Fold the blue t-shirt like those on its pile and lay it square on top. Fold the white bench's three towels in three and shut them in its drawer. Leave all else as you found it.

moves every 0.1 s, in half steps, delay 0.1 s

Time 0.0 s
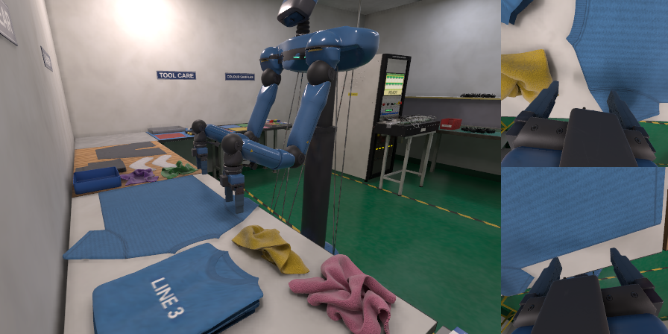C517 R436602572500600500458500591094e500567613 L486602465500600500458500591094e546566512

hold
B497497502
B491491507
B482482515
B474474521
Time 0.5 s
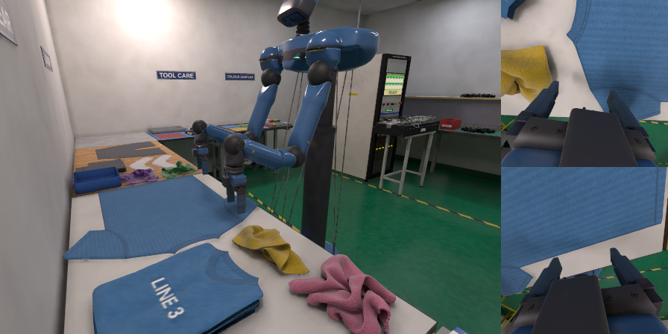C517 R437602572500600501457500590094e500567615 L488602466500600500457500590094e547566514

B469468525
B467466527
B467465528
B469468526
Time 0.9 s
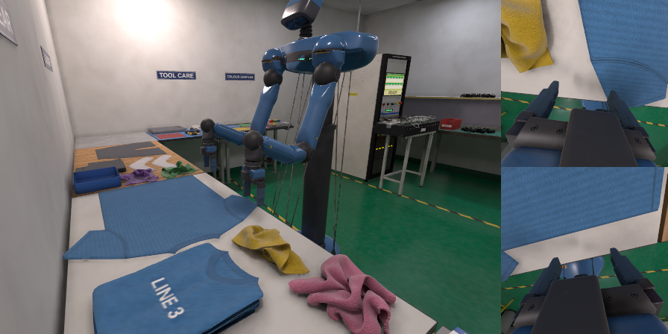C517 R446601582500600500450500587094e505567627 L506601481500600500450500586094e559566530

B474473522
B481481516
B490489509
hold
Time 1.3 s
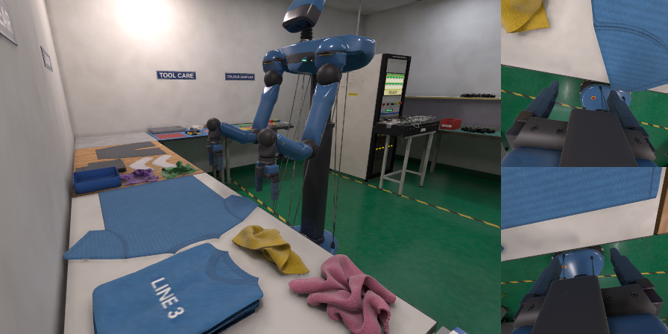C517 R452601589500600500445500583094e508567639 L518601492500600500445500583094e569566546

hold
hold
hold
hold
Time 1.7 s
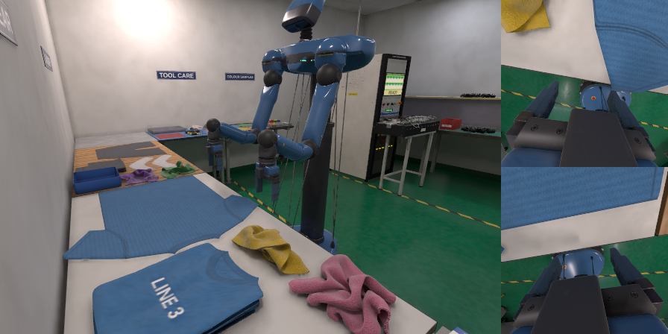C517 R451602588500600500445500583094e508567639 L517602490500600500444500583094e569566547

hold
L501498502
hold
hold
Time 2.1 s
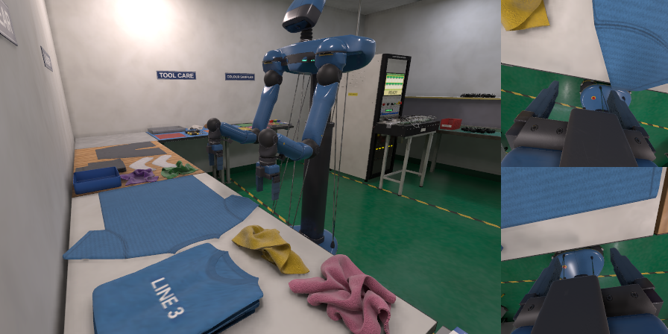C517 R452602589500600500445500583094e508567640 L518601491500600500444500583094e569566547

hold
R482500510500488500497 L504500514490510502500
R466500517500474500494 L506500525480518504496
R460500519500470500500 L508500529478522505500
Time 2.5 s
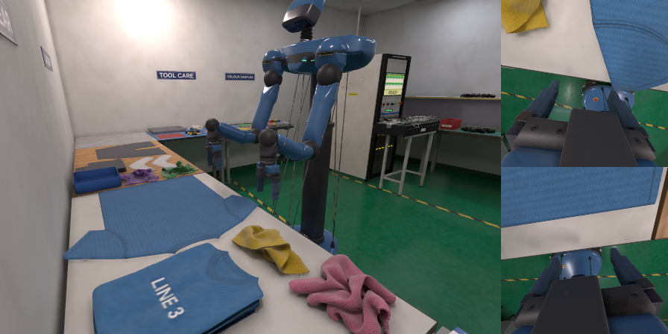C517 R449602589500600500439500579094e507567639 L518602493499600495449504586094e571567549

R460500517500470500490 L507500527477522503493
R461500515500470500500 L506502525477522503500
R462502514500470500497 L506504524478522505491
R465502515501470502500 L506506524478522505500
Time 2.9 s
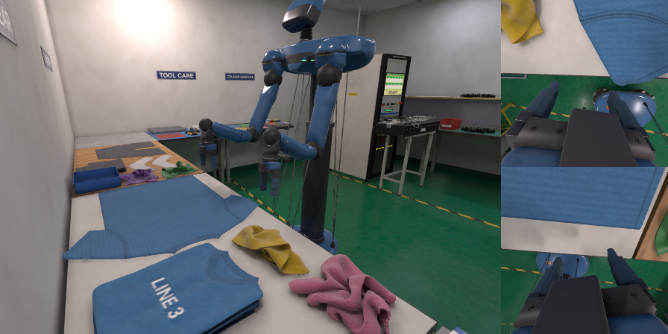C517 R440602593501600500422500563081e502565639 L519602499493597478464518591090e579572560

R465502515501470502497 L506504525478522505500
R467502514500470500500 L506504525478522505500
R467502514498470501497 L506506524477522503496
R469504513498472501500 L503506523477522503500
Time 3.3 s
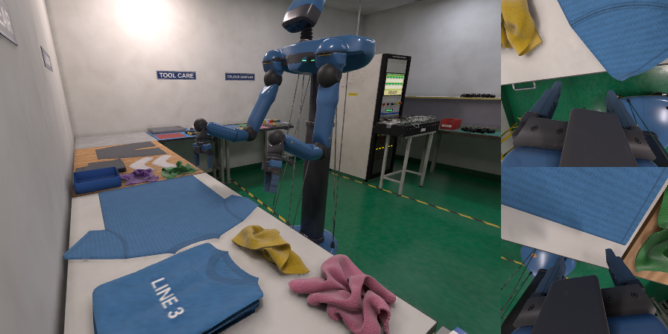C517 R432603597500600500410500543075e498563639 L521603504485592464479533592081e589574570

R471504513500472500496 L502506521478522505500
R472504512500470500500 L502508521478522505500
R474506511501470502497 L502508521478522505496
R474504511501470502500 L502508519478520505500
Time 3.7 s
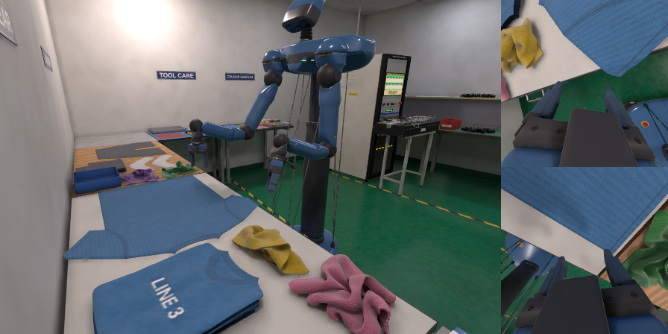C517 R426604599500600500402500521068e494561639 L521605509475584452493548588077e601574578

R476504510500470500497 L501508517478522505497
R478506509500472500500 L499508518478522505500
R480506509500472500496 L498510516478522505500
R482506510500470500500 L498510516478522505500
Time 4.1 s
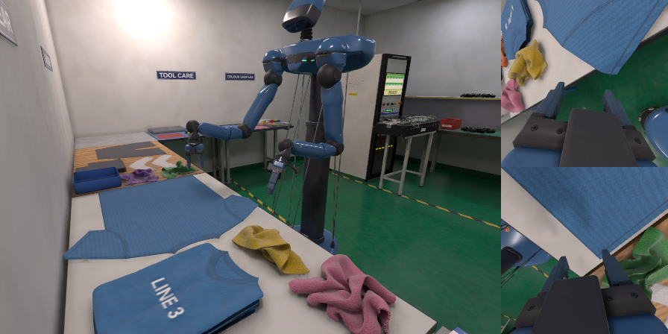C517 R421606602500600500400500498061e490559639 L521607513463574444505562578074e612572583

R484506509500470500497 L497510514478522505496
R483506507501470502500 L495510513478522505500
R485506506501470502497 L495510513478522505500
R487506505500472500500 L494512511480520504500
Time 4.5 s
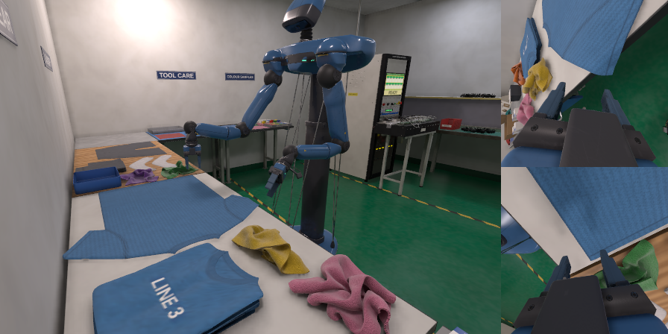C517 R417607603500600500403500475055e488557639 L520609516451562440515575565070e620570587

R489508505500472500500 L494512511482518503497
R491508504498480501500 L491514510482516503500
R492510506500488500496 L493518509484516503500
R492512506500490500500 L494518511484518503500
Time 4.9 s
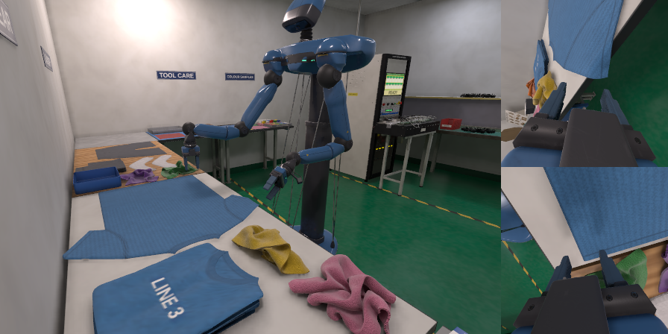C517 R415609605500600500409500458051e486556640 L519612518441552439521584551067e625568588

R493512503500492500500 L494520511482518503496
R494514502500492500500 L493522509483516505500
R493514503500490500497 L495522509483516505500
R495516504500492500500 L495522509482516503500
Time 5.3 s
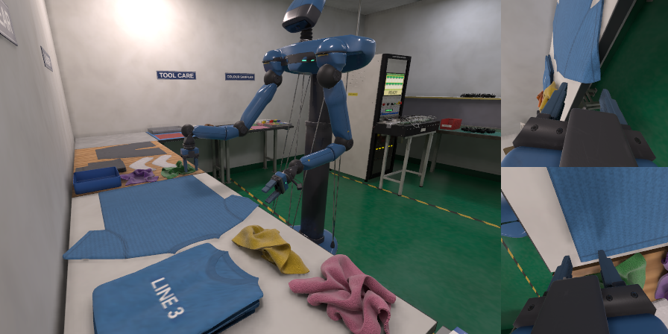C517 R413612605500600500413500451048e485556640 L517617521431542441524590536063e626567589

R495516504500492500500 L495524509484516503497
R496514502500494500500 L496518506488514503500
R498508501500496500500 L496514506490510502500
R500508500500496500500 L496510506494506501500
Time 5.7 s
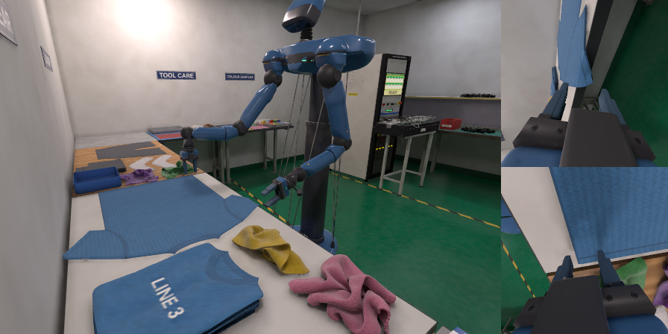C517 R412615606501600500415501447048e484555640 L516622522424534445525594523060e624568591

R500508500498496501497 L499506503
R500506500498496501497 L501504502498502501500
hold
L500500500
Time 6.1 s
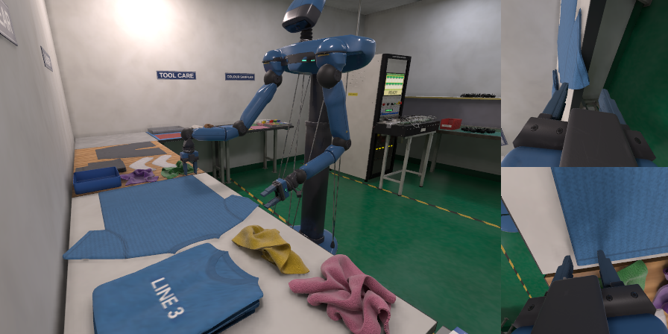C517 R412617606500600499417500444047e484555640 L516623523422533446526594521060e623568590

hold
hold
hold
hold
R497504499 L495498493500498500500
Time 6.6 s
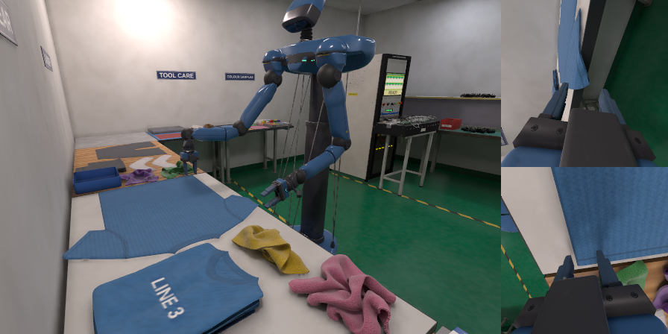C517 R412617606500600499417500444045e484555640 L516623523422533446526594521060e623568590

R493510499 L489498489501496497500
R492512497 L485500491503496497500
R492510497 L485500491505496496497
R494508496 L485500489502496495500
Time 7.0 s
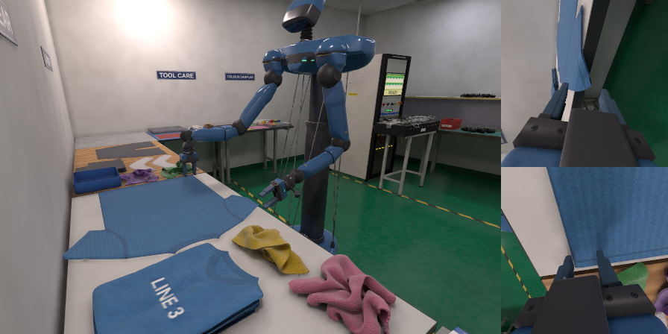C517 R411619606500600499417500444045e483554639 L513623521424535445527594523060e622569589

R497506499 L485500491502496495500
R500506500 L487500490503496497500
R500508500 L487498490503496497500
R500506500 L485500491503494497500
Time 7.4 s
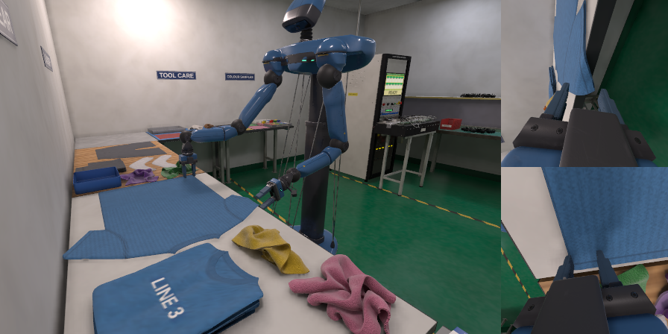C517 R410621605500600499417500444045e482553639 L510623519427538443529592525057e619570586

R500504500 L485500491503494497500
R500506500 L485500489503496497500
R500506500 L487500490503496497500
R500506500502500499500 L491500495
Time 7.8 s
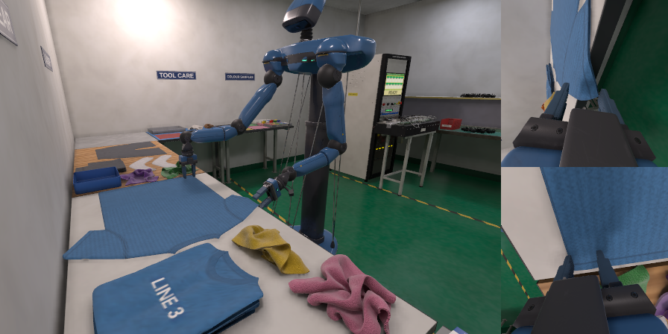C517 R410622605500600499417499444045e482553639 L507623516431542441531591528057e616571584

hold
hold
hold
R501506502500500500493 L499500498500500500491
hold
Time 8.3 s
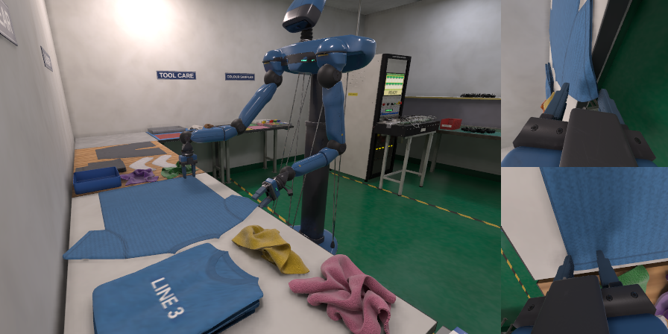C517 R410622605500600500417500444045e481552639 L506623516431542441531591529057e614571583

hold
hold
R503506501501500497493 L500500500500500500491
R500506500
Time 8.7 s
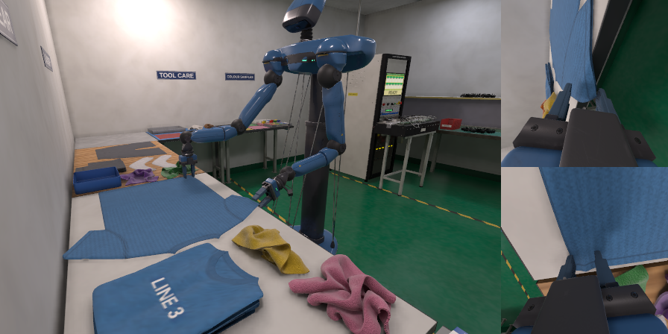C517 R409622605499600500417499444032e482553639 L506623516431542441531591529041e614571583

R497506499500500500494 L500498500500500500492
R497506497
R497506497499500498493 L498498501500500500491
R494506496
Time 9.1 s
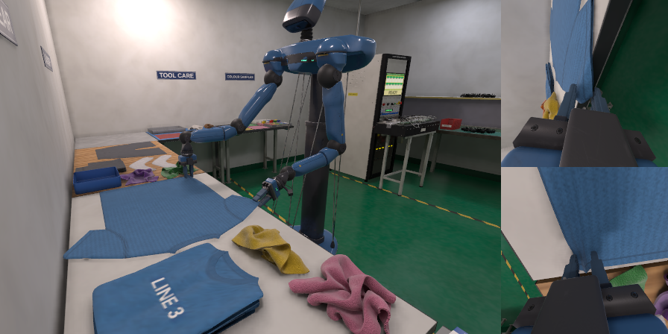C517 R409622605499600500417499444019e481552638 L506623516431542441531591529024e614571583

R494506496502500499494 L498500501499500498490
R494506496 L500498500499500498490
R495506498499500498494 L500498500500500500494
R494506496499500498494 L500500500500500500494
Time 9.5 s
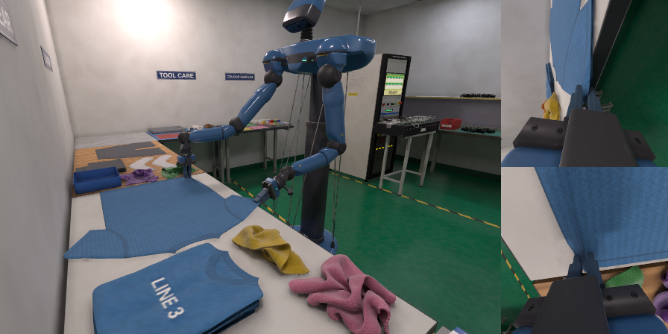C517 R407622604500600500417500444006e479550637 L506622516432542441531591529012e615571583

R494506496 L498498501500500500494
R493506494
R491506495
hold
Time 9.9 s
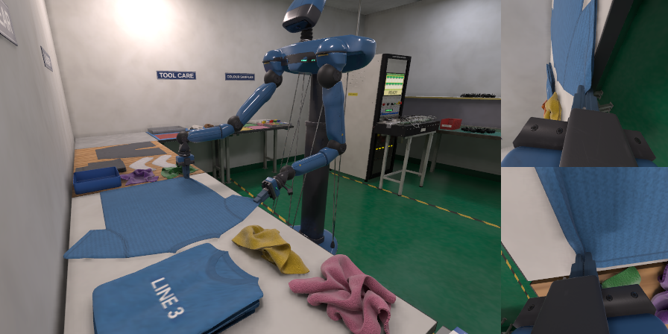C517 R406622603500600500417500444005e477548636 L506622516431542441530591529004e615571583

L500504500
hold
R500506500
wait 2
R500498500 L500492500
R500490500 L500478500
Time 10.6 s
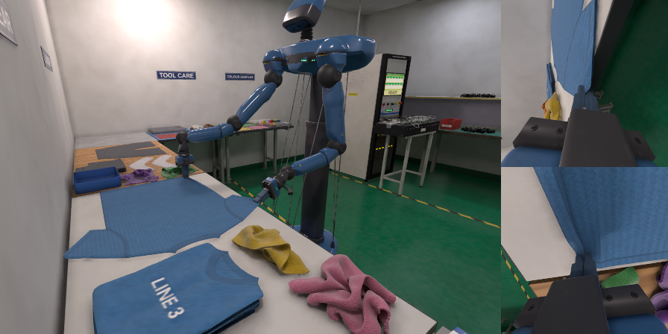C517 R405622602500600500417500444005e476547636 L506622516431542441530591529004e615571583

R501484502 L501472502
R503482503 L503472501
R503484503 L503474501
R503486503 L505478502
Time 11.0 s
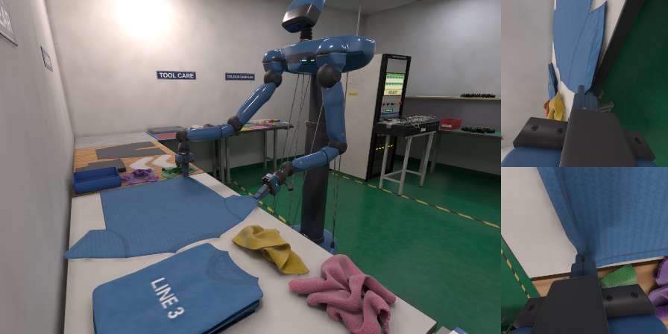C517 R406619603500600500417500444005e477548636 L506616516431542441531591529004e616571584

R507488506 L508480503503502497500
R512490508 L511480506504504494500
R521492513 L516482513504504494500
R528492519 L525484518504506494500
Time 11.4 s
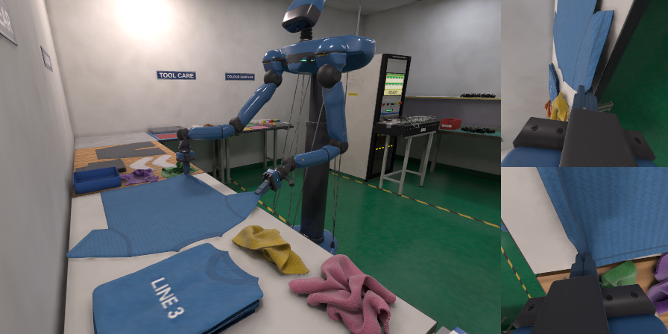C517 R407616604500600500417500444005e479550638 L508612517432545443534589530004e619570586

R536492524 L531484522506506493500
R540492527 L534486525506504493500
R540494528 L537486526504504494500
R540496527 L539486525504504494500
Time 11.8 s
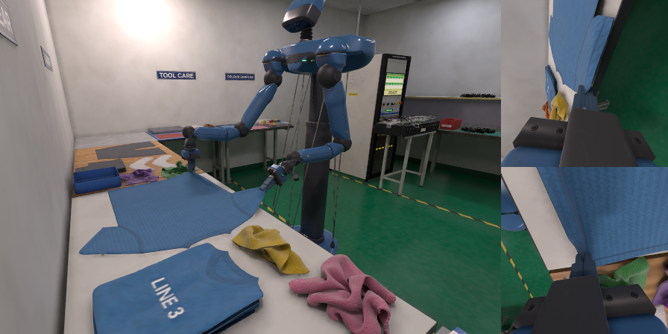C517 R415614609500600500417500444005e487558642 L514608522432551447540586532004e624568589

R540496527 L536486524504506494500
R539494525 L534486523504506494500
R534494523 L530486520505504491500
R528496521 L525486518505504491500
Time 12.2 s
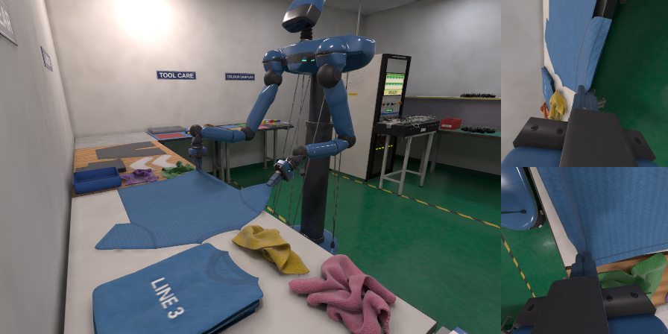C517 R424613614500600500417500444005e496564646 L522605527433556452545583533004e631564594

R519496514 L518486512504504494500
R512496508 L511484506504504494500
R504494505 L503482501505504491500
R500494500 L494480496507502491500
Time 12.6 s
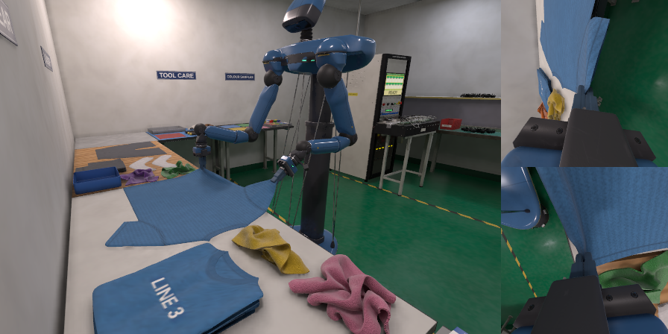C517 R428612617500600500417500444005e501566649 L527602530434561455551579534004e633562597

R496494495 L485478491507500491500
R493496494 L479476487507500491500
R491496495 L475474482507500491500
R491494495 L472474479505500491500
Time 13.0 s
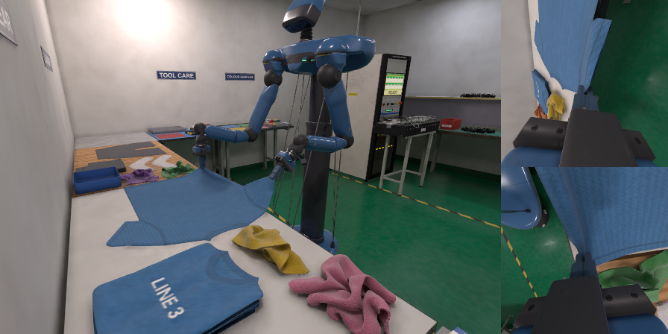C517 R428611617500600500417500444005e500566648 L524597528439568459557573537004e627566594

R491494495 L469474478505500491500
R491496493 L466474477507500491500
R491496493 L466476477507500491500
R491496493 L466476477505500491500
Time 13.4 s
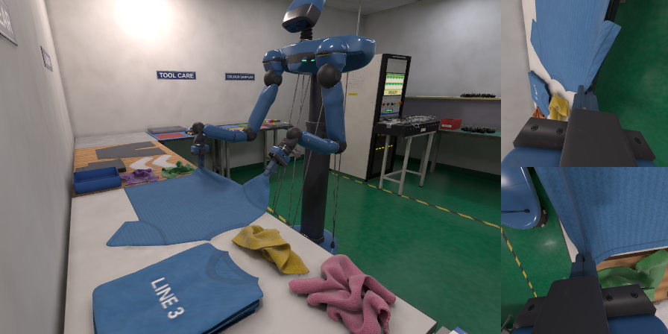C517 R426610616500600500417500444005e497565647 L517591523444574463562568541004e615571587

R491496493 L466476477507500491500
R491496495 L469478478509500490500
R491496495 L468478477508500488500
R491494493 L466476475506500489500
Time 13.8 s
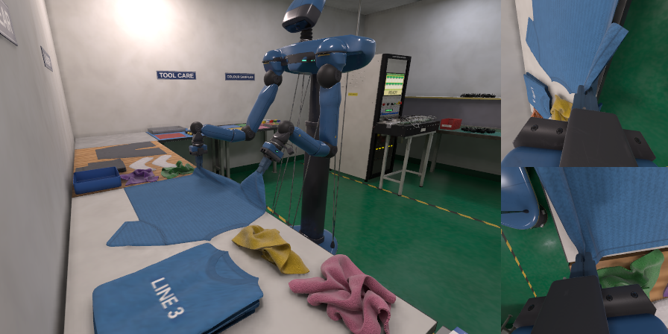C517 R423609614500600500417500444005e495563646 L510586518449580467566561544004e600574577

R491494493 L461476475506500489500
R491496493 L461478475508500488500
R491496493 L460476473509500490500
R488496492 L460476472509500490500
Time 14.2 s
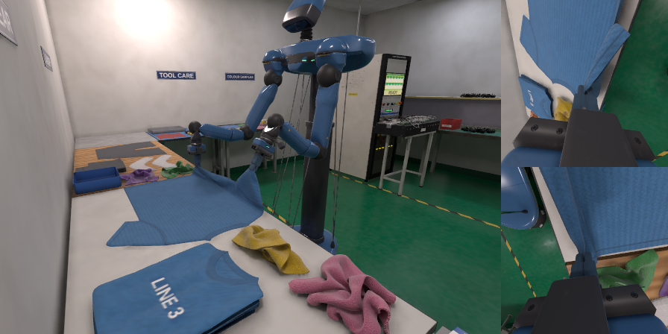C517 R421608613500600500417500444005e493562645 L501581513457586471572552547004e584573567

R488496492 L457476470506500489500
R491496493 L460478473506500489500
L476486484
hold
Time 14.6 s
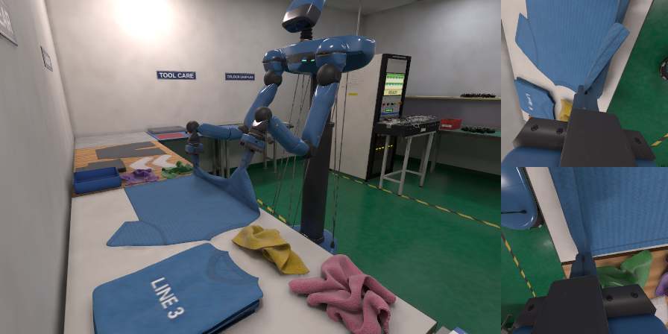C517 R419608611500600500417500444005e491560644 L492576507465590476576543550004e568568557

hold
hold
R500500500
hold
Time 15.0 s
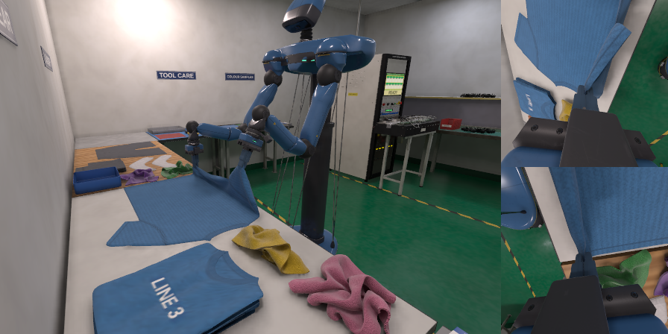C517 R419607611500600500417500444005e490560644 L491576506465591476576542550004e567568556

hold
L500500500
hold
hold
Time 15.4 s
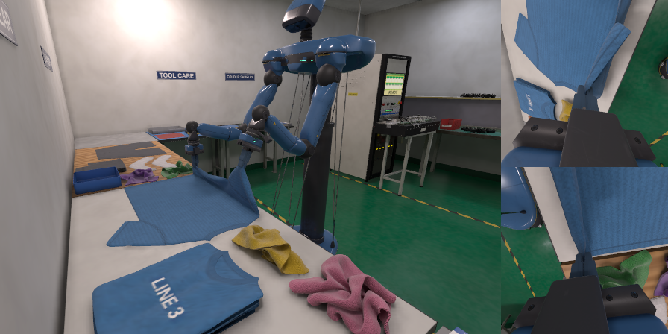C517 R418608611500600500417500444005e490560644 L491576506465591476576542550004e567568556

hold
hold
hold
hold
R497500497 L485506491502500499500
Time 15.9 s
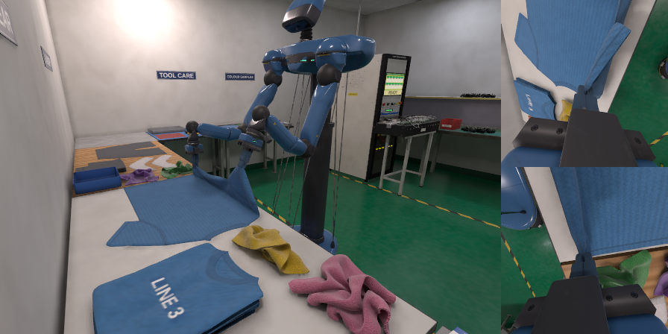C517 R418608611500600500417500444005e490560644 L491576506465591476576542550004e567568556

R491502495 L472512479503500497500
R489504494 L466514475
R490506491 L466514475501500497500
R490504491 L466514477503500497500
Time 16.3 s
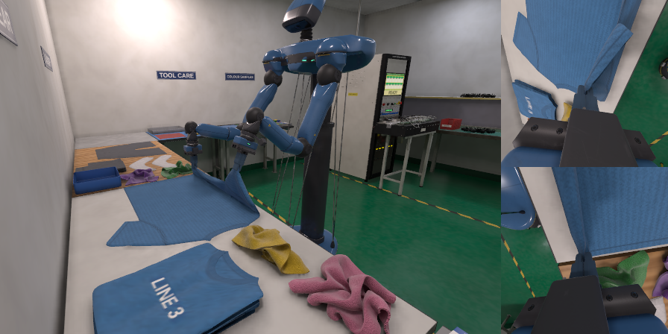C517 R417608610500600500417500444005e489559643 L485579502467592478576540550004e563566553

R491504493 L467514479
R491504495 L467514479501500497500
R491504495 L467514479501500497500
R489502494 L466512477501500497500
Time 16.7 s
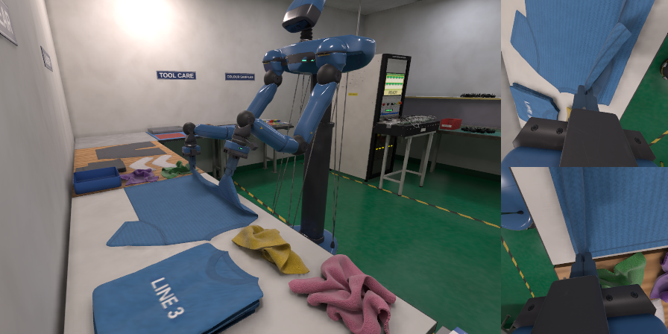C517 R414610608500600500417500444005e487557642 L477582497469593479578537551004e557562549

R491504493 L468512477503500497500
R491504493 L468512477
R491504493 L470512480501500497500
L482508488
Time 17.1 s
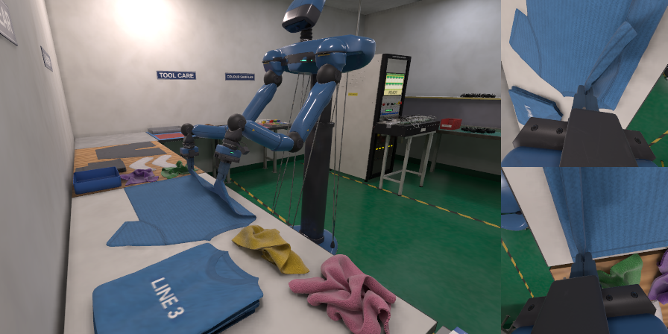C517 R412611607500600500417500444005e485556640 L470585492471594481578534552004e550557545

hold
hold
hold
hold
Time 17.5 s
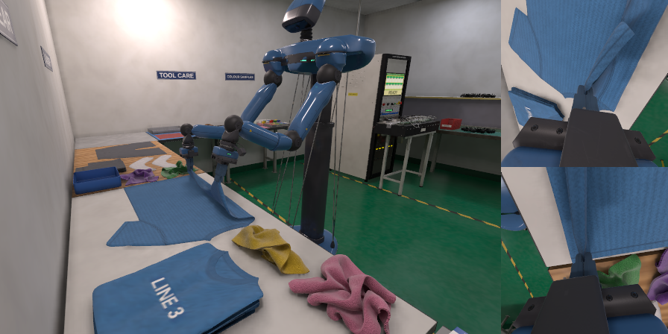C517 R412611606500600500417500444005e484555640 L468586491472594481579534552004e548555544

R500500500
hold
hold
hold
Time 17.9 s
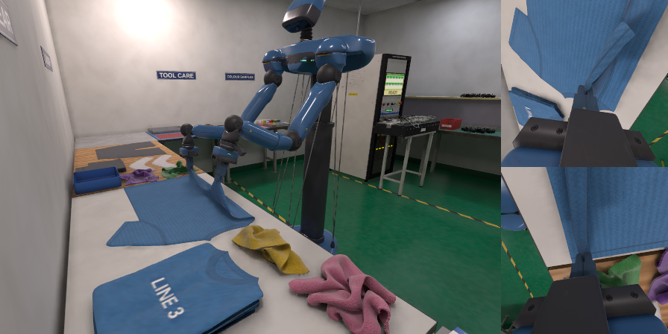C517 R412611606500600500417500444005e484555640 L468586491472594481579534552004e548556544

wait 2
R503500501 L503498501 B501500500
R506500504 L506500504 B503500500
R507500506 L507500506 B504500500
R507500506 L507500506 B505500500
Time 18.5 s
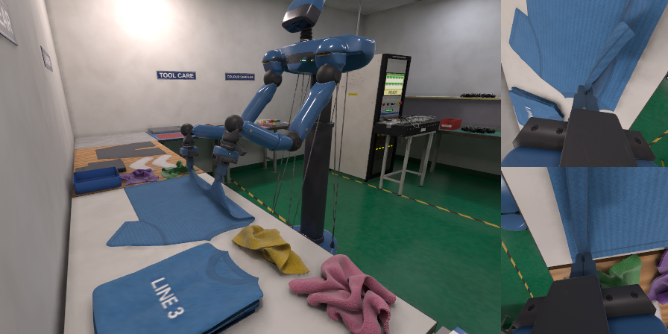C517 R412611607500600500417500444005e484555640 L468586491472594481579534552004e548556544

R511500506 L509500507 B507500500
R515498509 L515500509 B508500500
R515500511 L515500511 B509500500
R515500511 L515500511 B510500500
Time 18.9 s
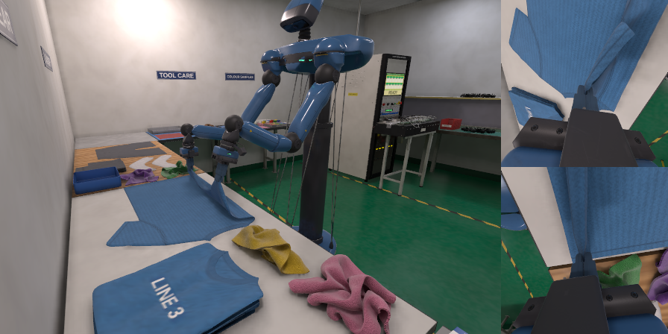C517 R412611607500600500417500444005e484557640 L468586491472594481579534552004e548558543

R518500512 L518500512 B511500500
R519500514 L521500513 B512500500
R521500515 L521500515 B513500500
R522500517 L521500515 B514500500
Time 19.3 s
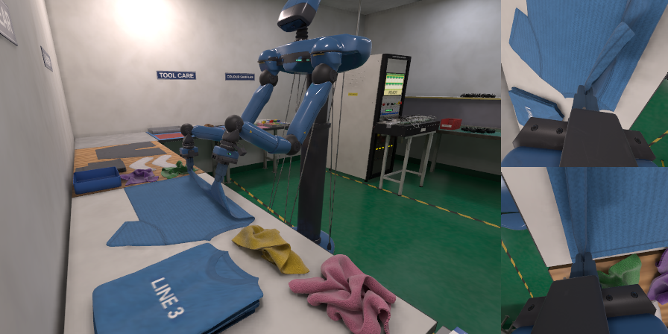C517 R412611607500600500417500444005e484560639 L468586491472594481579534552004e547560543

R524500516 L524500516 B514500500
R525500518 L525500518 B515500500
R525500518 L525500518 B515500500
R525498518 L525498518 B516500500
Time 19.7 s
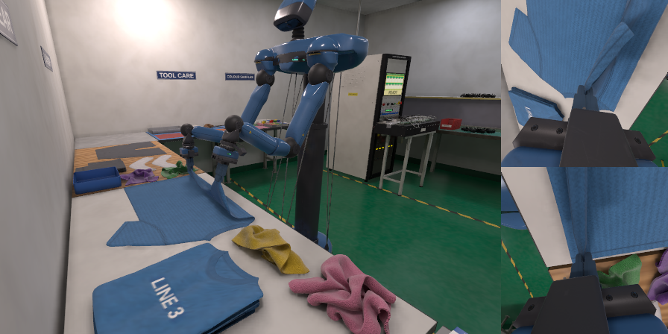C517 R412611607500600500417500444005e484564638 L468586491472594481579534552004e546563542

R528500519 L528500519 B516500500
R528500519 L528500519 B516500500
R528500519 L527500517 B516500500
R528500519 L527498517 B516500500
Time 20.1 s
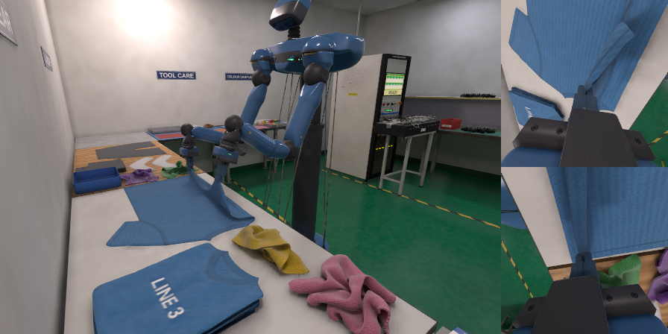C517 R412611607500600500417500444005e484567637 L468586491472594481578534552004e545566541

R525500518 L528500519 B516500500
R525498518 L526500520 B516500500
R528500519 L525500518 B516500500
R525500518 L524500516 B515501500
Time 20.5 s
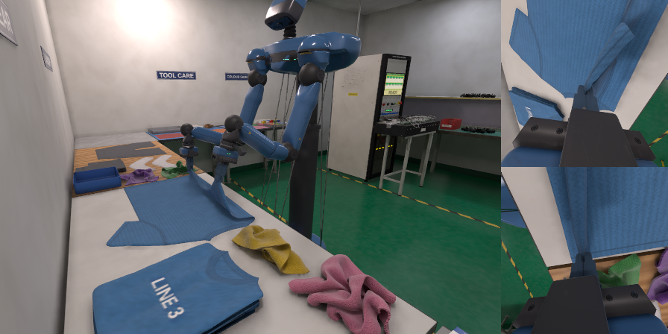C517 R411611607500600500417500444005e484569636 L468586491472594481578534552004e544569540

R524500516 L524500516 B515501500
R523498514 L524500516 B514500500
R521500515 L521498515 B513499500
R520500516 L520498516 B512500500
